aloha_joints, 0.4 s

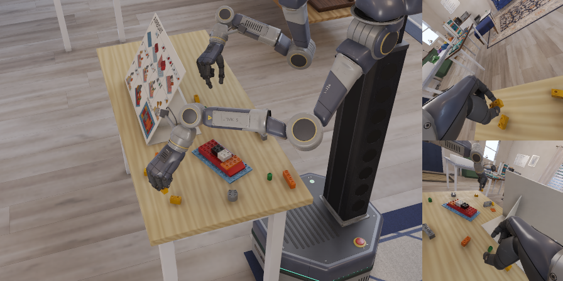R joints -26 -10 67 112 59 -96 -47, 337 -271 111, -1 38 -92, 89 42 17, 23, tips 15 20 124, 15 74 125, 6 44 74, -10 40 66, -21 39 59. L joints 15 52 -66 58 15 -66 63, 652 103 76, 1 0 -100, -94 -33 -1, 3, tips 15 -33 124, 16 -57 125, 6 -44 67, -10 -40 59, -21 -40 54. Torso joints 570. Base. Camera 861 1092 1111, -26 -71 -66, -93 36 -2
[0.264, 0.912, -1.148, 1.006, 0.255, -1.147, 1.096, 0.03, 0.015, -0.033, 0.124, 0.016, -0.057, 0.125, 0.006, -0.044, 0.067, -0.010, -0.040, 0.059, -0.021, -0.040, 0.054, -0.461, -0.178, 1.173, 1.947, 1.036, -1.679, -0.824, 0.24, 0.015, 0.020, 0.124, 0.015, 0.074, 0.125, 0.006, 0.044, 0.074, -0.010, 0.040, 0.066, -0.021, 0.039, 0.059, 0.570, 0.000, 0.000, 0.000]

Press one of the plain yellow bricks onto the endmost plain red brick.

[0.271, 0.803, -1.228, 1.330, 0.153, -1.401, 1.255, 0.00, 0.017, -0.050, 0.118, 0.019, -0.040, 0.118, 0.006, -0.044, 0.064, -0.010, -0.041, 0.058, -0.021, -0.041, 0.051, -0.464, -0.170, 1.182, 1.951, 1.031, -1.687, -0.823, 0.24, 0.015, 0.020, 0.124, 0.015, 0.073, 0.125, 0.006, 0.044, 0.073, -0.010, 0.040, 0.065, -0.021, 0.039, 0.059, 0.568, 0.000, 0.000, 0.000]
